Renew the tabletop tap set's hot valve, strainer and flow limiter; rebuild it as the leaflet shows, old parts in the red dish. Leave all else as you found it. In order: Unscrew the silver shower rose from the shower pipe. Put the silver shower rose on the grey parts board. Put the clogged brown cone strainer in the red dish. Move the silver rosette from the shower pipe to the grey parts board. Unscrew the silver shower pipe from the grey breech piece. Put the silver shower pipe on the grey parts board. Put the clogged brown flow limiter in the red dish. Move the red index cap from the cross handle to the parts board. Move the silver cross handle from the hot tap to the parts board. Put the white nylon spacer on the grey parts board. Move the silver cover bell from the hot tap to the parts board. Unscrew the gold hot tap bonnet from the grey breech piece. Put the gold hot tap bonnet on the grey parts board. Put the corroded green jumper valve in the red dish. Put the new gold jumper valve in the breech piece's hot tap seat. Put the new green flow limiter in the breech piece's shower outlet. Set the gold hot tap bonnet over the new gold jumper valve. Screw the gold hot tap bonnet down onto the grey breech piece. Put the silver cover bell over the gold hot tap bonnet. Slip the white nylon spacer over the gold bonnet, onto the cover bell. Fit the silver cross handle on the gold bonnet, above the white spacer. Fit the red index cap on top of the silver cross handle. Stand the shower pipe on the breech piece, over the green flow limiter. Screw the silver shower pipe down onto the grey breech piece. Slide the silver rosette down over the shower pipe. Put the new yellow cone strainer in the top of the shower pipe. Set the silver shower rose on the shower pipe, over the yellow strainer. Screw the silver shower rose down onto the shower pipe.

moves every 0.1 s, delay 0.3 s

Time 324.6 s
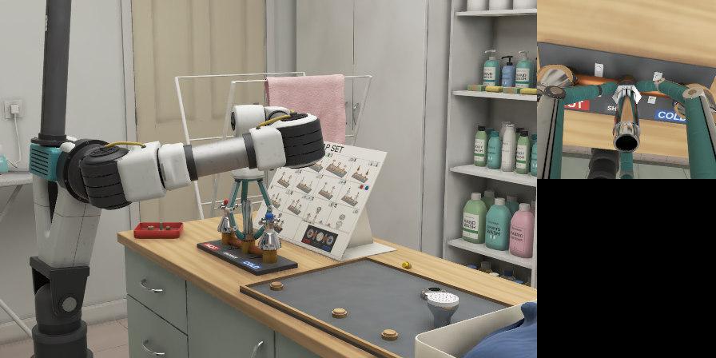C510 R488621719500600500508500400029t500480699i518511699m481511699e514549635

R498498500500580500500t500520494i475485490m523484491
R498498500500580500500t500517495i480488492m518486493e498491498
R498498500500581500500
R498498501500581500500
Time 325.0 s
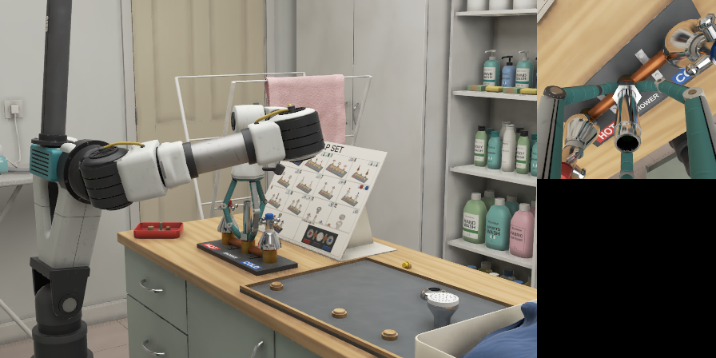C510 R488621719500600500430500429029t500480699i518510699m482511699e514546634

R498499501500581500500t500517495
R498498501500579500500t500520494i477487490m522485491e497488498
R498498501500572500500t500518495i478488491m520486492
R498498501500560500500t500515496i482490493m516489494
